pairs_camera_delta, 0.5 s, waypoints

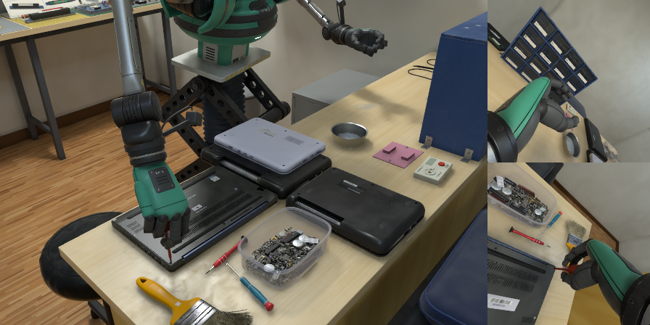R -134 126 764, -19 79 58, 59 56 -57, 10, tips 15 32 124, 23 58 125, 6 56 124, -10 44 56, -22 42 51. L 373 -357 1317, -19 52 -83, -98 -5 20, 42, tips 15 -18 124, 23 -75 126, 6 -75 125, -10 -40 66, -21 -39 60. Base. Camera 584, -2 -86 -51

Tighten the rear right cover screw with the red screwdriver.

R: position x=+0 y=-9 z=-4 rotation rx=-1.1 ry=-29.0 rz=-17.9 grip=-8 thumb thumb_x=+1 thumb_y=+17 thumb_z=-6 index index_x=-2 index_y=-8 index_z=-3 middle middle_x=+0 middle_y=-5 middle_z=-2 ring ring_x=+0 ring_y=+0 ring_z=+0 little little_x=+0 little_y=+0 little_z=+0 | L: position x=+0 y=+1 z=-1 grip=+1 thumb thumb_x=+0 thumb_y=+0 thumb_z=+0 index index_x=+0 index_y=+0 index_z=+0 middle middle_x=+0 middle_y=+0 middle_z=+0 ring ring_x=+0 ring_y=+0 ring_z=+0 little little_x=+0 little_y=+0 little_z=+0 | base forward=+0 left=+1 turn_left=+0.0
